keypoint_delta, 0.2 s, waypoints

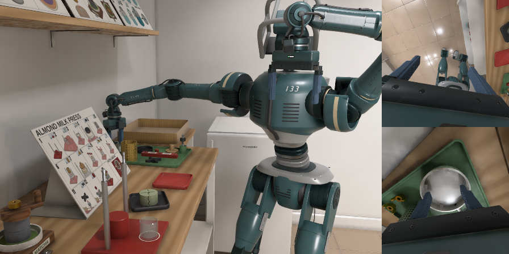R -367 451 1697, 0 100 -2, 55 1 84, 65. L 269 129 952, 0 100 0, -76 0 65, 110. Base. Camera 491, 0 21 98, 100 0 0

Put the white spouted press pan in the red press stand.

R501510499489500486507500517 L500500500 B500500500
